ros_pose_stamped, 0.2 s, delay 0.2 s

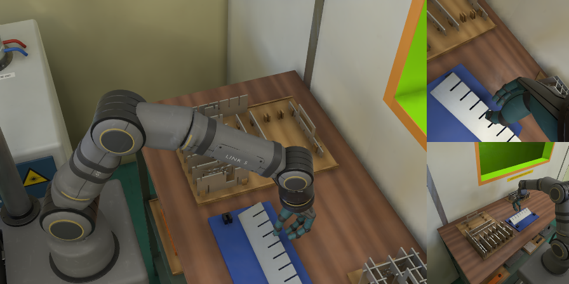R 462 -134 67, -47 0 -89, 89 0 -47, 21, tips 13 22 105, 18 56 105, 3 56 106. Base. Camera 116 -702 1015, 22 65 -72, 95 -32 0
pose: {position: {x: 0.4623, y: -0.1338, z: 0.0669}, orientation: {x: -0.686, y: -0.687, z: 0.170, w: 0.169}}
gripper: {position: 0.0214}
thumb: {thumb_x: 0.0127, thumb_y: 0.0219, thumb_z: 0.1048}
index: {index_x: 0.0179, index_y: 0.0558, index_z: 0.1053}
middle: {middle_x: 0.0033, middle_y: 0.0561, middle_z: 0.1057}
base: {forward: 0.0000, left: 0.0000, turn_left: 0.000}

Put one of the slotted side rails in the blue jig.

pose: {position: {x: 0.4532, y: -0.1340, z: 0.0482}, orientation: {x: -0.685, y: -0.686, z: 0.172, w: 0.173}}
gripper: {position: 0.0212}
thumb: {thumb_x: 0.0127, thumb_y: 0.0228, thumb_z: 0.1044}
index: {index_x: 0.0179, index_y: 0.0561, index_z: 0.1058}
middle: {middle_x: 0.0033, middle_y: 0.0556, middle_z: 0.1052}
base: {forward: 0.0001, left: 0.0000, turn_left: 0.000}
